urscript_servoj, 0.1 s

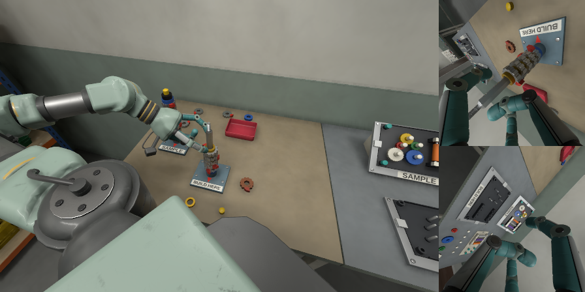R joints 117 80 -94 110 134 -77 9, 481 -338 312, 51 50 -70, 50 50 71, 50, tips 0 28 102, 31 17 147, -31 18 147. L joints 91 118 -94 135 131 -54 -25, 293 370 164, 52 -54 -66, -48 46 -75, 65, tips 0 -28 102, 40 -24 147, -40 -23 147. Torso joints 314. Base. Head 46 47. Camera 78 58 549, 47 50 -73, 72 -69 0
servoj([2.0441, 1.3908, -1.6379, 1.9264, 2.3326, -1.3424, 0.1628]) # right
rq_move(165) # right
set_thumb([0.000, 0.028, 0.102]) # right
set_index([0.031, 0.017, 0.147]) # right
set_middle([-0.031, 0.018, 0.147]) # right
servoj([1.5819, 2.0581, -1.6481, 2.3644, 2.2879, -0.9496, -0.4432]) # left
rq_move(138) # left
set_thumb([0.000, -0.028, 0.102]) # left
set_index([0.040, -0.024, 0.147]) # left
set_middle([-0.040, -0.023, 0.147]) # left
set_torso([0.314])
set_base([0.000, 0.000, 0.0000])
set_head([0.8084, 0.8137])

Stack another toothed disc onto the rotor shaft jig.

servoj([2.0428, 1.3880, -1.6389, 1.9233, 2.3320, -1.3413, 0.1616]) # right
rq_move(164) # right
set_thumb([0.000, 0.028, 0.101]) # right
set_middle([-0.032, 0.018, 0.147]) # right
servoj([1.5432, 1.9734, -1.5102, 2.2337, 2.4161, -1.1917, -0.4223]) # left
set_middle([-0.041, -0.024, 0.147]) # left
set_base([0.000, 0.000, -0.0003])
set_head([0.8066, 0.8137])
